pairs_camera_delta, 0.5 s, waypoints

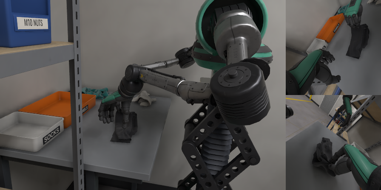R -83 80 1110, -9 99 13, -28 10 -95, 3, tips 16 32 125, 22 50 126, 7 51 126, -13 49 123, -28 49 109. L -92 97 830, -6 96 28, 74 23 -63, 56, tips 15 -11 125, 21 -82 125, 4 -82 126, -13 -83 122, -28 -85 109. Base. Camera 470, 5 -96 -29

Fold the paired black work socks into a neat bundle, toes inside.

R: position x=+5 y=+16 z=+36 rotation rx=+0.7 ry=-9.9 rz=-1.4 grip=-3 thumb thumb_x=+4 thumb_y=+40 thumb_z=-20 index index_x=-4 index_y=-23 index_z=-11 middle middle_x=-2 middle_y=-12 middle_z=-7 ring ring_x=+0 ring_y=-2 ring_z=-1 little little_x=+0 little_y=+0 little_z=+0 | L: position x=+0 y=+0 z=+0 thumb thumb_x=+0 thumb_y=+1 thumb_z=+0 index index_x=+0 index_y=+0 index_z=+0 middle middle_x=-1 middle_y=+1 middle_z=+0 ring ring_x=+0 ring_y=+1 ring_z=+0 little little_x=+0 little_y=+0 little_z=+0 | base forward=+0 left=+0 turn_left=+0.0
